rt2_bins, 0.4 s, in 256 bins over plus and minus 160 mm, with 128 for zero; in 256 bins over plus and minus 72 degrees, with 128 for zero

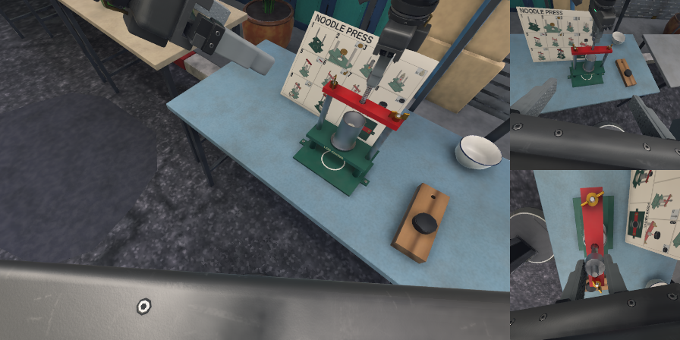R 574 -234 338, 0 0 -100, 88 -48 0, 27. L 402 41 512, 38 -67 -64, -86 -50 1, 110. Base. Camera 118 4 670, 52 3 -85, 6 -100 0

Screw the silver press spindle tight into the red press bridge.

0 128 128 127 128 128 63 255 128 128 128 128 128 128 0 128 128 128
